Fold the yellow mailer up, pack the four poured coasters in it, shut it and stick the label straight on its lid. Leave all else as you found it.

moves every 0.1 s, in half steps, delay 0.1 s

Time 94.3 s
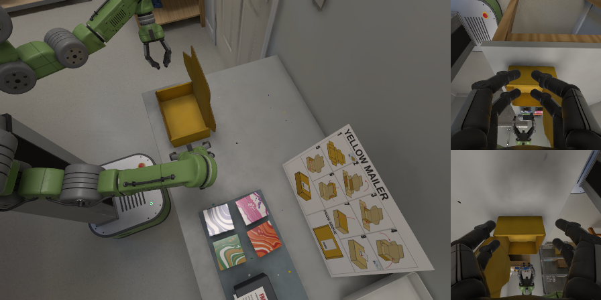C568 R475689322482585550406500465094t518445646i518555646m482555647r482445647e411651286 L442691418517587454594500534016t518516646i518484646m482484647r482516647e376650395

L544530437509502503500
L532544453506500500500
L517540474503500500500
L503528491
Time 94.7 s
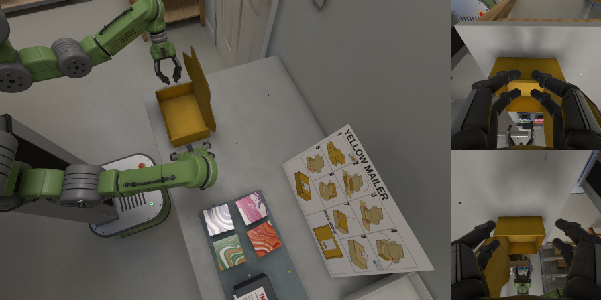C568 R475689322482585550406500465094t518445646i518555646m482555647r482445647e411651286 L451699406514590458594500533016t518516646i518484646m482484647r482516647e378655391

L497520500
L497520500
L497518500
hold
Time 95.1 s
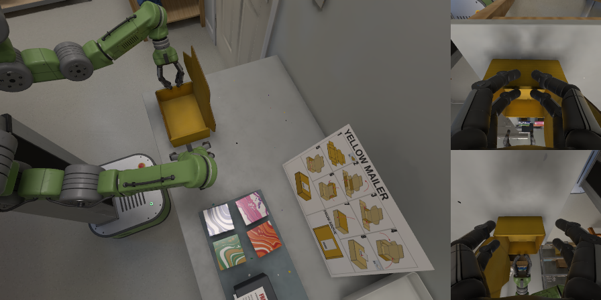C568 R475689321482585550406501465094t518445646i518555646m482555647r482445647e411651286 L451701406515590458595500533016t518516646i518484646m482484646r482515646e378656392

hold
hold
hold
Lr500502501
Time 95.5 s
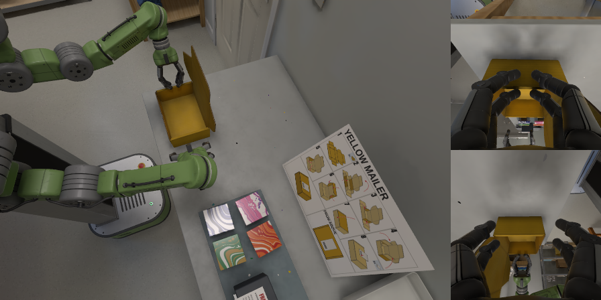C568 R475689321482585550406500465094t518445646i518555646m482555647r482445647e411652286 L451701406515590458595500533016t518516646i518484646m482484646r482515646e378656392

hold
hold
L490476507
L482442519500500500500r500503501
L468438547494500497500r500501500
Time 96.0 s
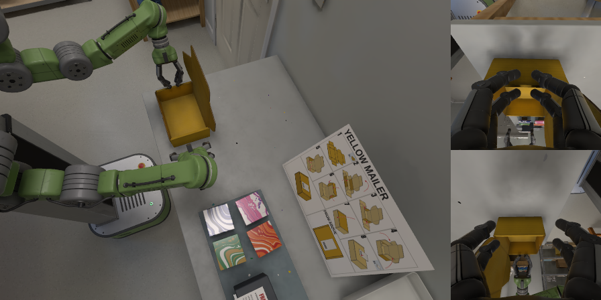C568 R475689322482585550406500465094t518445646i518555646m482555647r482445647e411652286 L450696408515590458594500533016t518516646i518484646m482484647r482517647e377653392

L447462572490500496500r500500499
L439476583487500496500
L442480580489500497500r500499500
L464488551493500499500
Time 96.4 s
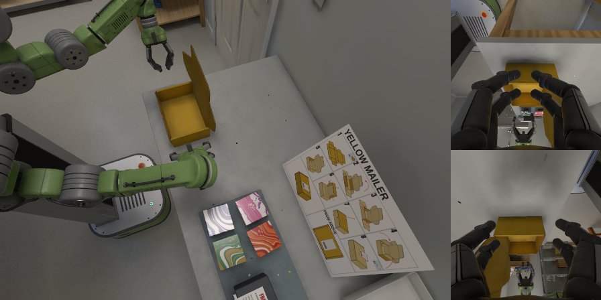C568 R475689322482585550406500465094t518445646i518555646m482555647r482445647e411651286 L439690423517585451594500533016t518516646i518484646m482484647r482516646e375646399

hold
hold
hold
hold
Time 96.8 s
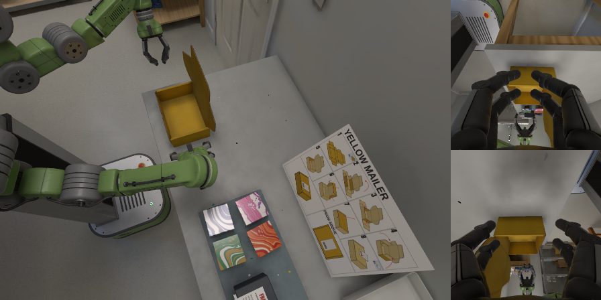C568 R475689322482585550406500465094t518445646i518555646m482555647r482445647e411651286 L438689426517585450594500533016t518516646i518484646m482484647r482516647e375645400

hold
B500496500
B500485500
B500470501
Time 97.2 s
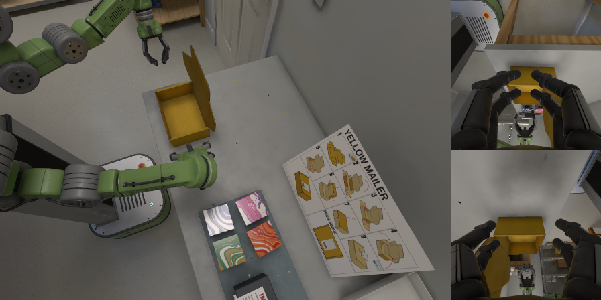C568 R475689321482585550406500465094t518445646i518555646m482555647r482445647e412651283 L438690424517584449594500533016t518516646i518484646m482484647r482516647e376645398

B500457501
B500450500
B499449500
B499456501
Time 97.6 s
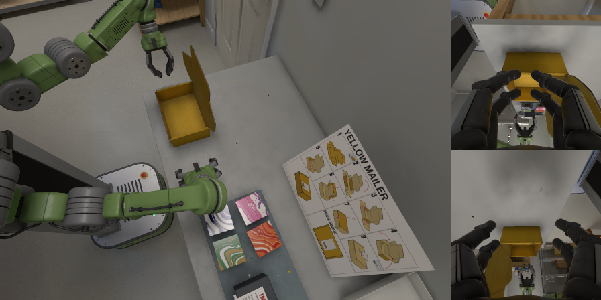C568 R483689300482584550406500465094t518445646i518555646m482555647r482445647e419651265 L445689404517585450594500533016t518516646i518484646m482484647r482516647e382645379

B500469501
B500485500
hold
hold
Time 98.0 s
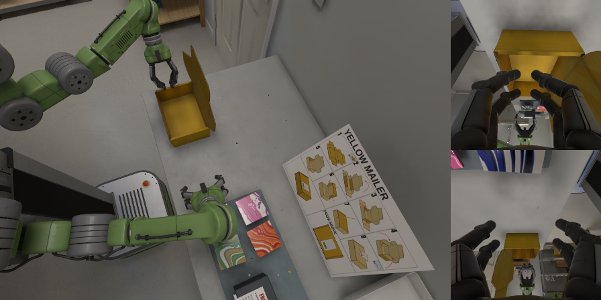C568 R486689293482584550406500465094t518445646i518555646m482555647r482445647e421652257 L448689397517585450594500533016t518516646i518484646m482484647r482516647e385645372

hold
hold
hold
hold
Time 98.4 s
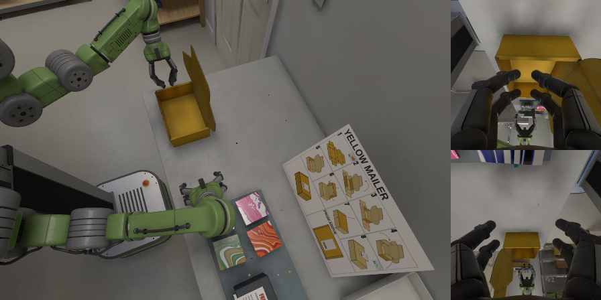C568 R485689294482585550406500465094t518445646i518555646m482555647r482445647e421651257 L447689397517585450594500533016t518516646i518484646m482484647r482516647e385645372

hold
hold
hold
hold
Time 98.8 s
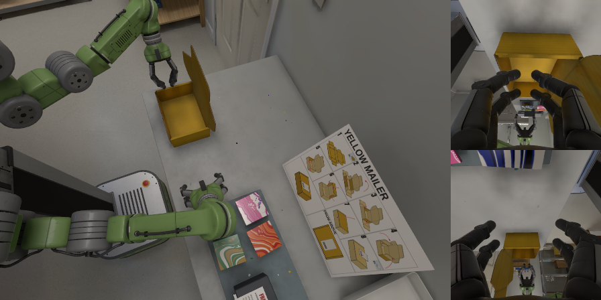C568 R485689294482585550406500465094t518445646i518555646m482555647r482445647e421651257 L448689397517585450594500533016t518516646i518484646m482484647r482516647e385645372

R511504474486502495500t500496500i500504500m500504500r500496500 L481498540
R523508450470504491500t500491500i500509500m500510500r500491500 L466498581
R529510442463506489500 L458498601499500499500e508470564
R529510444462506488500 L458500604e508464569
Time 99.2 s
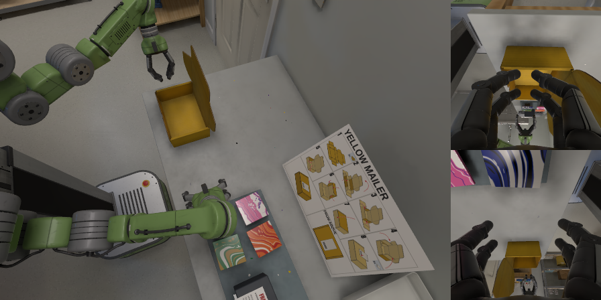C568 R490691285487593536405500468109t518437647i518562647m482563647r482438647e423651257 L442689411518584449594500533016t518516646i518484646m482484647r482516647e387641380

R527512443463504486500r500498500e507502504 L469502604499500499500e514470578
R526512442463504486500e506496506 L487506599499500499500
R526510442462506488500 L524512584499500499500
R526510447464506488500 L553520568497498497500
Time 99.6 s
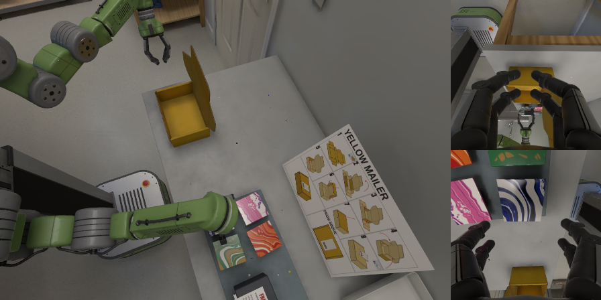C568 R496694273497599510404500471112t518436646i518564646m482564647r482436647e424652258 L440691432518582446595500532016t518516646i518484646m482484647r482516647e391637398

R518506464477502492500e504502504 L547512540
R507504484e501494501 L520504514
Re501496501
L497498494503500500500
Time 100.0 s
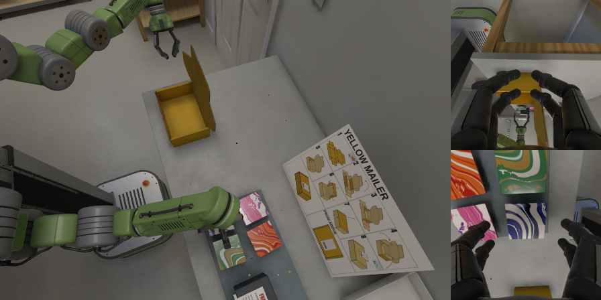C568 R499695268500600500404500472112t518436646i518564646m482564647r482436647e425652259 L446693437519582446594500533016t518516646i518484646m482484647r482516647e396637404

hold
hold
hold
hold
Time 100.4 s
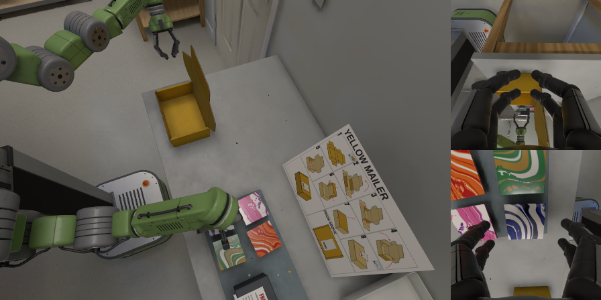C568 R499695268500600500404500472112t518436646i518564646m482564647r482436647e425652259 L446693437519582446594500533016t518516646i518484646m482484647r482516647e396637404

R499500496 L499496496
R498500493
hold
hold
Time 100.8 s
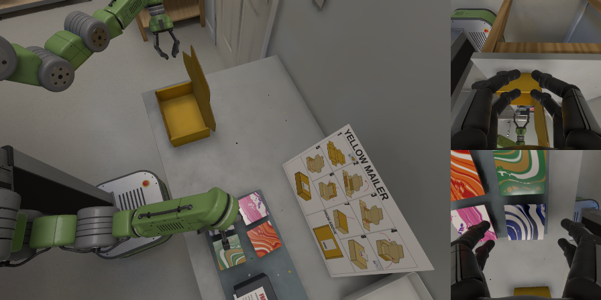C568 R499695267500600500404500472112t518436646i518564646m482564647r482436647e424652259 L446693437519582446594500533016t518516646i518484646m482484647r482516647e396637404

hold
R499536504
R497570509
R497574506
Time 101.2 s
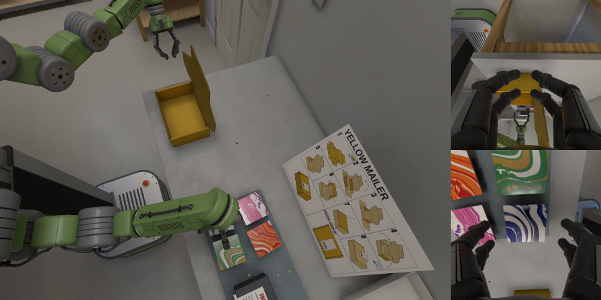C568 R499702269500600500404500472112t518436646i518564646m482564647r482436647e424656259 L446693437519582446594500533016t518516646i518484646m482484647r482516647e396637404

R497556500
R497532497
hold
hold
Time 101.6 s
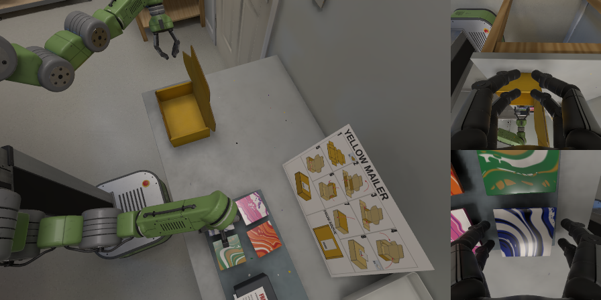C568 R498710269500600500404500472112t518436646i518564646m482564647r482436647e423660259 L446693437519582446594500533016t518516646i518484646m482484647r482516647e396637404

hold
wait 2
Rt500507500i500494500m500495500r500505500
Rt500513500i500488500m500489500r500511500
Rt500512500i500488500m500489500r500512500
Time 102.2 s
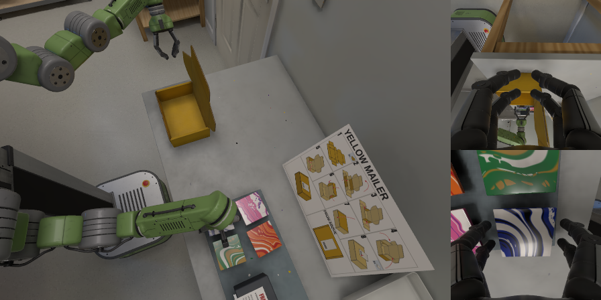C568 R498710269500600500404500472099t518443647i518558646m482559647r482441647e423660259 L446693437519582446594500533016t518516646i518484646m482484647r482516647e396637404

Rt500507500i500488500m500489500r500512500
Rt500504500i500488500m500489500r500512500
Rt500491500i500500501m500495500r500499500
Rt500500501i500490500m500492500r500510500
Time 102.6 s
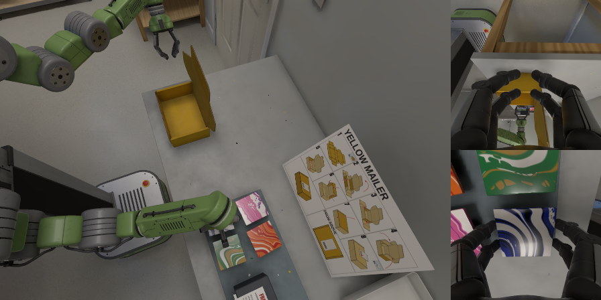C568 R498710269500600500404500472088t518446647i518551647m482551647r482448646e423660259 L446693437519582446594500533016t518516646i518484646m482484647r482516647e396637404

Rt500509501i500479499m500481499r500522499
Rt500518501i500471497m500473498r500531498
Rt500515500r500531497
R499482499
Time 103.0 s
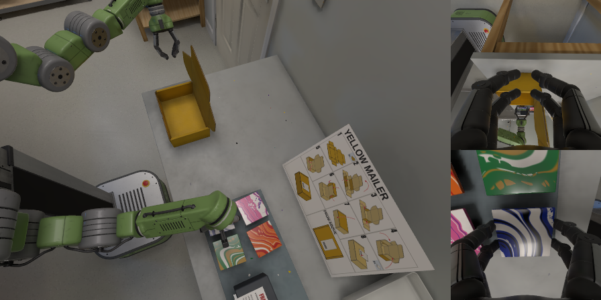C568 R498710269500600500404500472084t518447647i518548647m482548647r482448646e423660259 L446693437519582446594500533016t518516646i518484646m482484647r482516647e396637404

R499452499
R499430499
R499422499
R499440499
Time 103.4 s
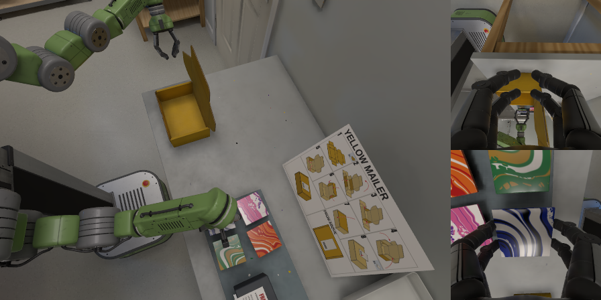C568 R498697269501600500404501472084t518447647i518548647m482548647r482448646e424654259 L446693437519582446594500533016t518516646i518484646m482484647r482516647e396637404

R500470497
hold
hold
hold
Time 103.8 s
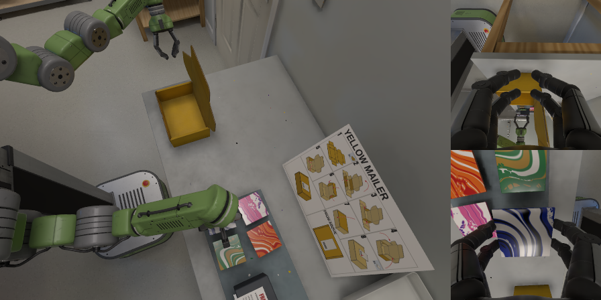C568 R499694269500600500404500472084t518447647i518548647m482548647r482448646e425652259 L446693437519582446594500533016t518516646i518484646m482484647r482516647e396637404

R479494544500520500500
R459490591500538500500
R449488613500546500500e478490526
R451490614500548500500e486496526
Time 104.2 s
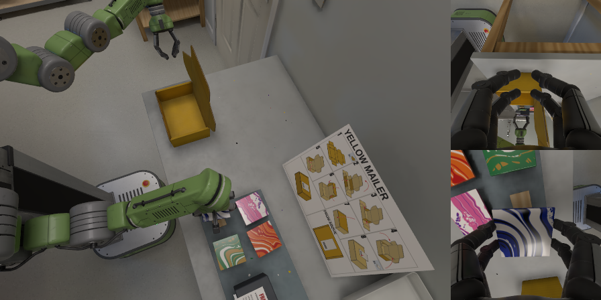C568 R492692284500600500400500494084t518447647i518548647m482548647r482448646e420650262 L446693437519582446594500533016t518516646i518484646m482484647r482516647e396637404

R454490611501548501500e493496527
R454490611501548501500e498494531
R454490611501548501500e501492534
R452490612503548500500e505492538
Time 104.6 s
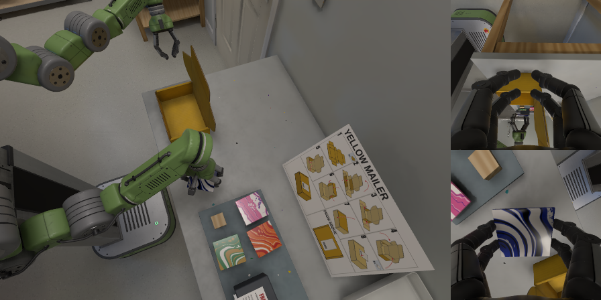C568 R482691308500600499404501529084t518447647i518548647m482548647r482448646e419649269 L447693437519582446594500533016t518516646i518484646m482484647r482516647e396637404

R455490612503548500500e508490544
R458494615503548500500e514488552
R462496617503548500500e516482558
R464500615503548500500
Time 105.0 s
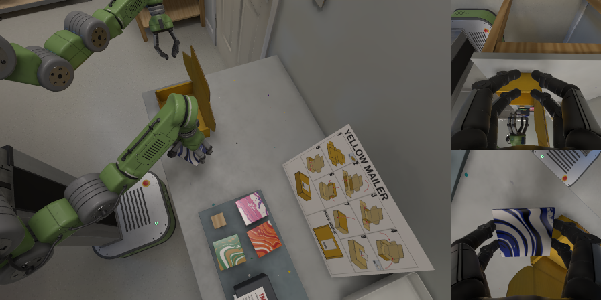C568 R474690333500600499420501560084t518447647i518548647m482548647r482448646e421646279 L446693437519582446594500533016t518516646i518484646m482484647r482516647e396637404

R465498617503548500500
R465498617503548500500
R465498617503548500500
R465504614503546500500
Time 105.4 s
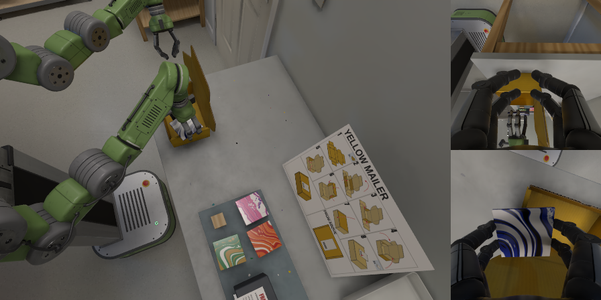C568 R466690358500600498446501584084t518447647i518548647m482548647r482448646e424639295 L446693437519582446594500533016t518516646i518484646m482484647r482516647e396637404

R469524601504540499500
R476550580504534499500
R485584544504520499500
R495602514
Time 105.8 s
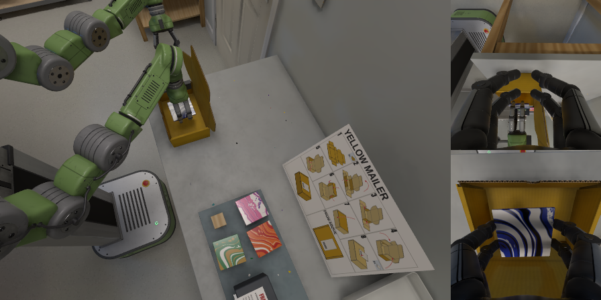C568 R461701375500600499467501594084t518447647i518548647m482548647r482448646e425639307 L446693437519582446594500533016t518516646i518484646m482484647r482516647e396637404

R500584497
R501552496
R500534497
R500530497
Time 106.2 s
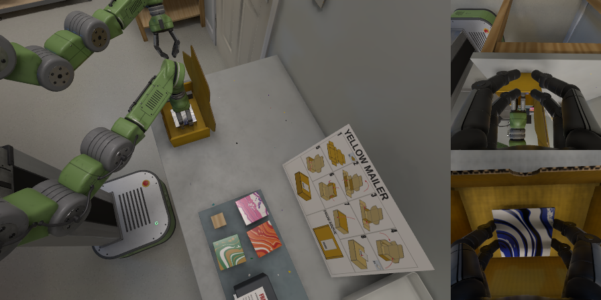C568 R461715375500600500467500594084t518447647i518548647m482548647r482448646e425644307 L447693437519582446594500533016t518516646i518484646m482484647r482516647e396637404

R500518497
R500506497
hold
hold
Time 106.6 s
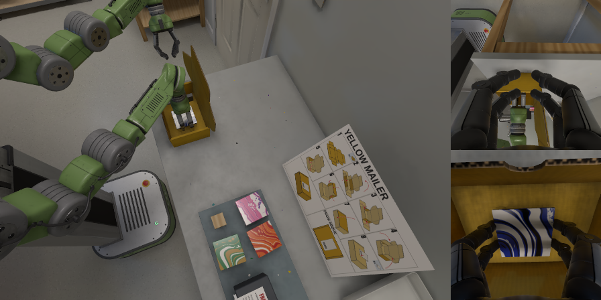C568 R461717375500600501467499594084t518447647i518548647m482548647r482448646e426645307 L446693437519582446594500533016t518516646i518484646m482484647r482516647e396637404

Rt500507500i500487500m500487500r500515500 L500498497
Rt500499500i500499500m500499500r500500501
Ri500501500m500501500r500499500
Rt500499500i500502500m500502500r500499500
Rt500499500i500502500m500502500r500498500
Rt500498500i500503500m500503500r500498500
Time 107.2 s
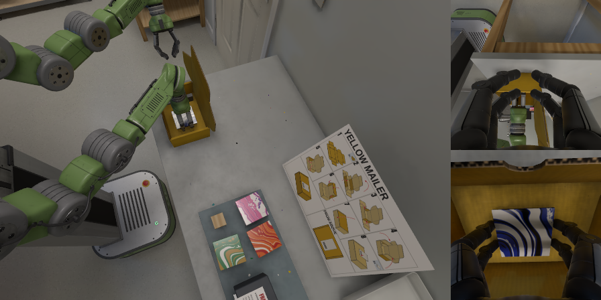C568 R462717375500600501467499594089t518445647i518549646m482550647r482445646e425645307 L447693437519582446594500533016t518516646i518484646m482484647r482516647e396637404

Rt500492500i500512500m500511500r500492500
Rt500488499i500518500m500517500r500486500
Rt500492499i500519499m500517499r500486499
Rt500495499i500514498m500506499r500494500
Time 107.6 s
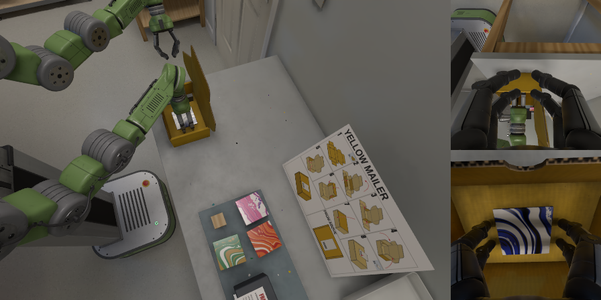C568 R462717375500600501467500594115t518434647i518566647m482566647r482433646e426646307 L447693437519582446594500533016t518516646i518484646m482484647r482516647e396637404

Ri500505499m500498500r500499500
Rt500500499i500496500r500502500
R499486496i500494501m500496500r500503500e501502501
R499462496t500502501i500495501m500497501r500504501
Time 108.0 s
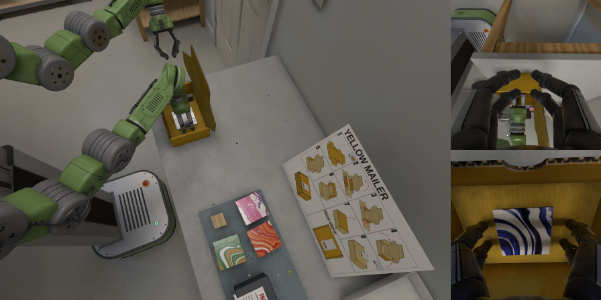C568 R461717375500600500467500594117t518434646i518567646m482565646r482433646e425646306 L447693437519582446594500533016t518516646i518484646m482484647r482516647e396637404

R499440499t500508502i500490503m500490502r500510503
R499434499t500514503i500481504m500481503r500519504
R499422496t500499500i500498500m500499500r500501500
R500396492499498501500i500507498m500509498r500493498
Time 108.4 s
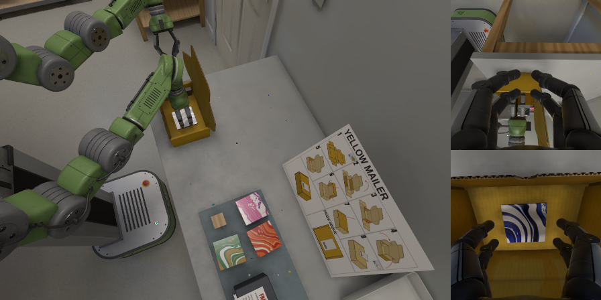C568 R461703375500600500467500594095t518443648i518554649m482552649r482446649e425641306 L447693437519582446594500533016t518516646i518484646m482484647r482516647e396637404

R508400466499486501500
R521436423500468500500t500498499
R531474388499454501500
R533492374497446500500
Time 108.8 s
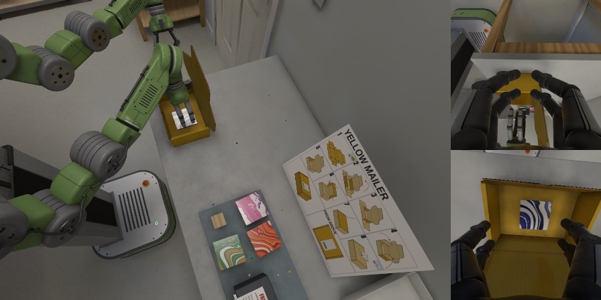C568 R465689361500600501449499586112t518436647i518564647m482564646r482436647e424638296 L447693437519582446594500533016t518516646i518484646m482484647r482516647e396637404

R533500374497446500500
R535506375497446500500e490534432 Le501498501
R536506376497446500500e493534438 Le501496501
R539506376496446501500
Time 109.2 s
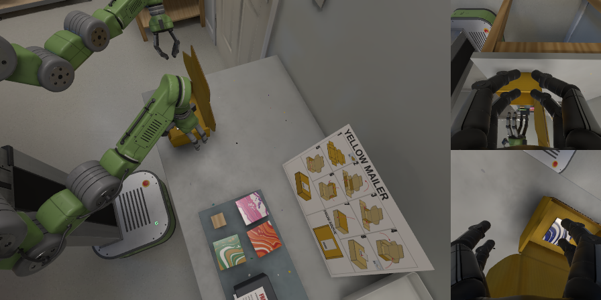C568 R473689335501600501419500559112t518436647i518564647m482564646r482436647e421646280 L446693437519582446594500533016t518516646i518484646m482484647r482516647e396636404

R552506383497446500500
R570508393497448500500
R585508404497450500500
R595508411497452500500
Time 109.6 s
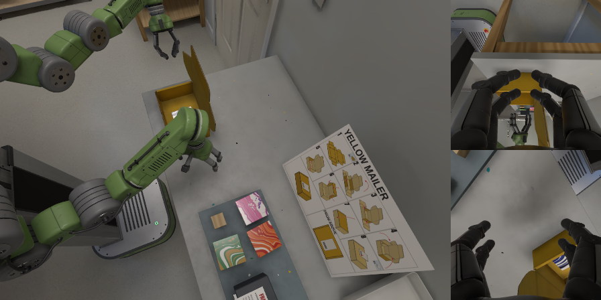C568 R487690313500600501403500525112t518436647i518564647m482564646r482436647e425650273 L446693437519582446594500533016t518516646i518484646m482484647r482516647e396636404

R598510414499454499500
R598508414499454499500
R595508414499454499500
R595506414500454497500
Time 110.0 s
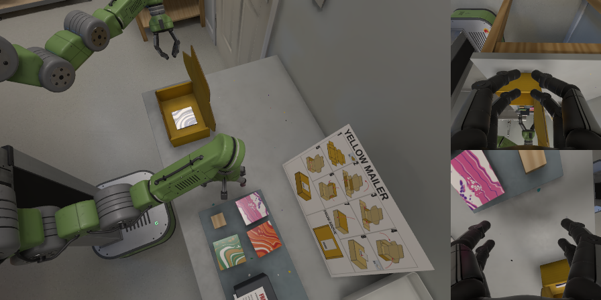C568 R508692296499600500400499491112t518436647i518564647m482564646r482436647e439651270 L447693437519582446594500533016t518516646i518484646m482484647r482516647e396636404

R596508412500452497500
R598508414500452497500
R575506431500464497500
R536500463499482496500
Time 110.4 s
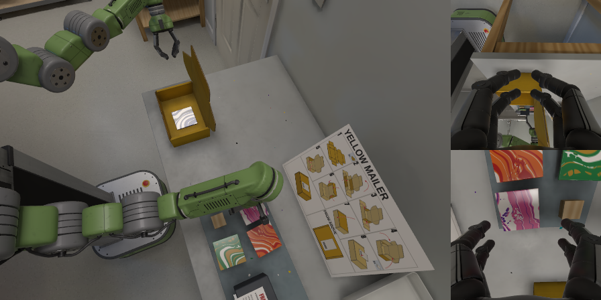C568 R527694280498600500408499461112t518436647i518564647m482564646r482436647e454650266 L447693437519582446594500533016t518516646i518484646m482484647r482516647e396636404

hold
hold
hold
hold
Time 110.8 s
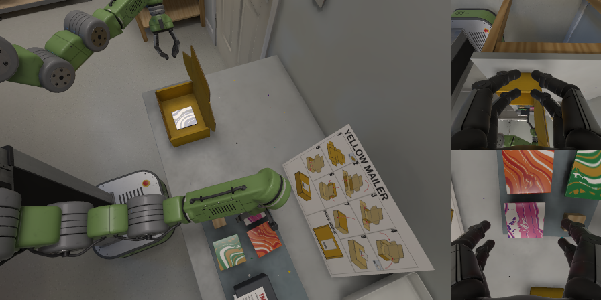C568 R528694278500600499409500459112t518436647i518564647m482564646r482436647e454650265 L446693437519582446594500533016t518516646i518484646m482484647r482516647e396636404

R501540499
R501576499500502500500
R499580499
R499558499
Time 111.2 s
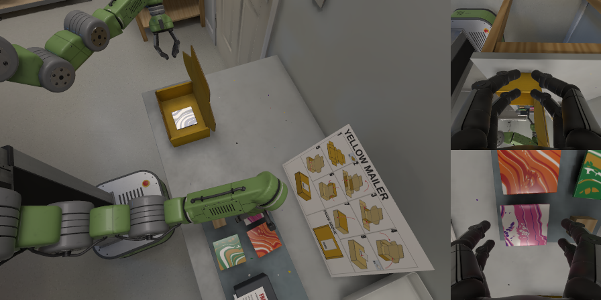C568 R528706278499600499409499459112t518436647i518564647m482564646r482436647e453656265 L447693437519582446594500533016t518516646i518484646m482484647r482516647e396636404

R499530499501500499500
hold
R497500497
hold
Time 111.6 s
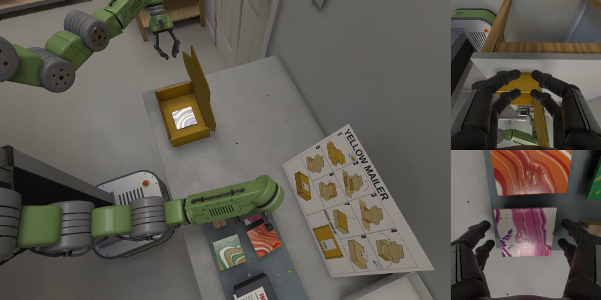C568 R528710278500600500409500459112t518436647i518564647m482564646r482436647e453657265 L446693437519582446594500533016t518516646i518484646m482484647r482516647e396636404

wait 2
Rt500507500i500495500m500494500r500505500
R499498499t500512500i500489500m500488500r500510500
Rt500511500i500488500m500487500r500511500
Rt500507500i500488500m500487500r500511500
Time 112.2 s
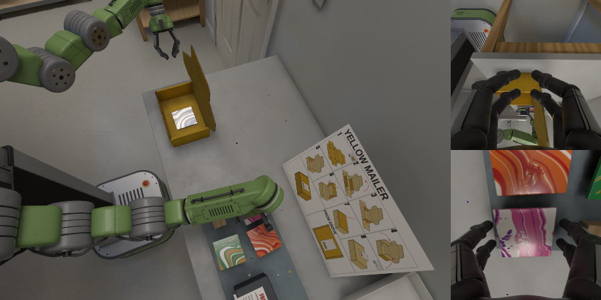C568 R528710278500600500409500459095t518445647i518557647m482556646r482443647e452657265 L447693437519582446594500533016t518516646i518484646m482484647r482516647e396636404

Rt500504500i500488500m500487500r500511500
Rt500493500i500499500m500499500r500499500
Rt500500501i500491500m500490500r500510500
Rt500509501i500480499m500479499r500521499
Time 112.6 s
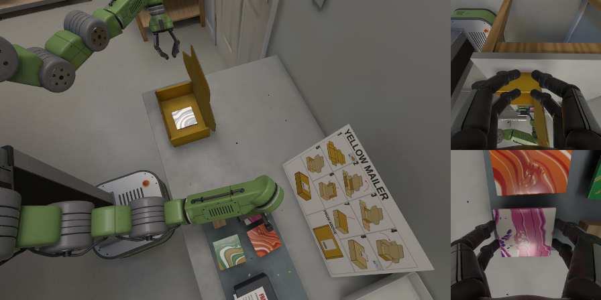C568 R528710278500600500409500459090t518444647i518550647m482550646r482447647e452657265 L447693437519582446594500533016t518516646i518484646m482484647r482516647e396636404

Rt500517500i500473497m500471497r500530497
Rr500530498
hold
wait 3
R499482499
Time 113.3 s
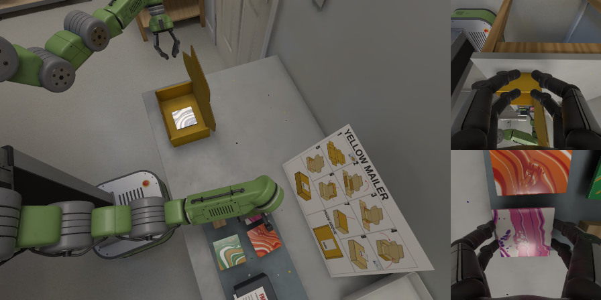C568 R528710278500600500409500459084t518447647i518547647m482548646r482448647e452657265 L447693437519582446594500533016t518516646i518484646m482484647r482516647e396636404

R499452499
R499428499
R497420497
R497438497
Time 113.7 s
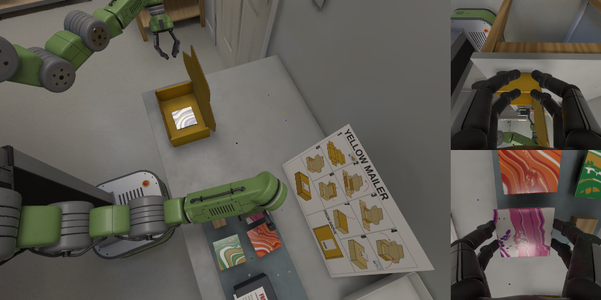C568 R528697279500600500409500459084t518447647i518547647m482548646r482448647e454652265 L447693437519582446594500533016t518516646i518484646m482484647r482516647e396636404

R499470499
R499492499
hold
hold
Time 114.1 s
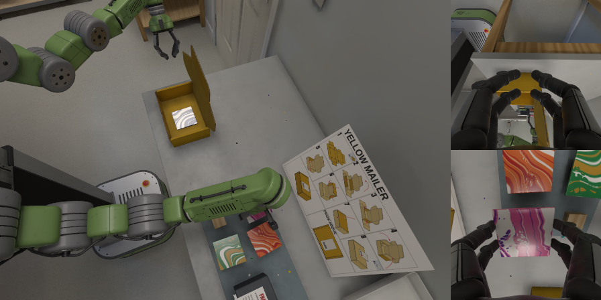C568 R528694279500600500409500459084t518447647i518547647m482548646r482448647e454650265 L447693437519582446594500533016t518516646i518484646m482484647r482516647e396636404

hold
hold
R497496497
R497496497
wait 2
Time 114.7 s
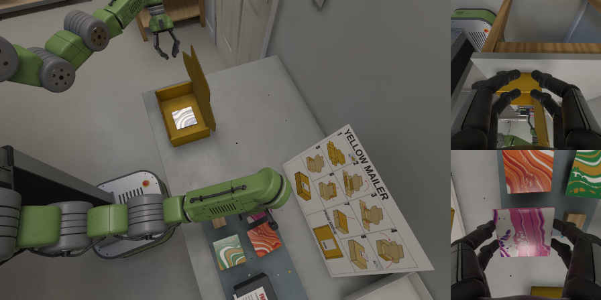C568 R528694278500600500409500459084t518447647i518547647m482548646r482448647e454650265 L447693437519582446594500533016t518516646i518484646m482484647r482516647e396636404

R457494533500520500500
R415492568500538500500
R397490584500546500500
R397488584500548500500
